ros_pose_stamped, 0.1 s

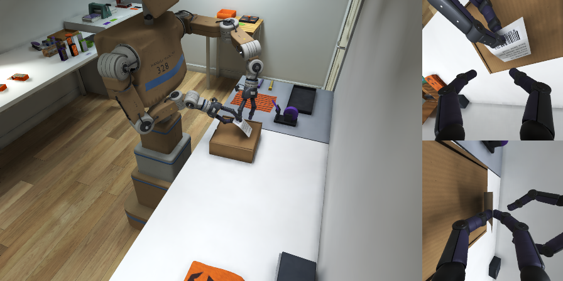R 432 15 157, 86 27 -42, 43 3 90, 0, tips 0 -7 145, 0 5 146. L 485 -8 195, 2 -35 -94, 36 88 -32, 61, tips 0 39 146, 0 -38 147. Base. Camera 731 -1049 947, -29 71 -64, 93 38 0
right_pose: {position: {x: 0.4321, y: 0.0147, z: 0.1574}, orientation: {x: 0.534, y: 0.653, z: 0.449, w: 0.294}}
right_gripper: {position: 0.0000}
right_thumb: {thumb_x: 0.0000, thumb_y: -0.0070, thumb_z: 0.1449}
right_index: {index_x: 0.0000, index_y: 0.0052, index_z: 0.1463}
left_pose: {position: {x: 0.4855, y: -0.0083, z: 0.1951}, orientation: {x: 0.176, y: 0.968, z: -0.173, w: 0.041}}
left_gripper: {position: 0.0606}
left_thumb: {thumb_x: 0.0000, thumb_y: 0.0393, thumb_z: 0.1465}
left_index: {index_x: 0.0000, index_y: -0.0378, index_z: 0.1465}
base: {forward: 0.0000, left: 0.0000, turn_left: 0.000}

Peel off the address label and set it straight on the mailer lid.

right_pose: {position: {x: 0.4314, y: 0.0147, z: 0.1571}, orientation: {x: 0.534, y: 0.653, z: 0.449, w: 0.294}}
right_gripper: {position: 0.0002}
right_thumb: {thumb_x: 0.0000, thumb_y: -0.0005, thumb_z: 0.1421}
right_index: {index_x: 0.0000, index_y: -0.0073, index_z: 0.1407}
left_pose: {position: {x: 0.4855, y: -0.0088, z: 0.1940}, orientation: {x: 0.176, y: 0.968, z: -0.173, w: 0.041}}
left_gripper: {position: 0.0607}
left_thumb: {thumb_x: 0.0000, thumb_y: 0.0391, thumb_z: 0.1465}
left_index: {index_x: 0.0000, index_y: -0.0376, index_z: 0.1467}
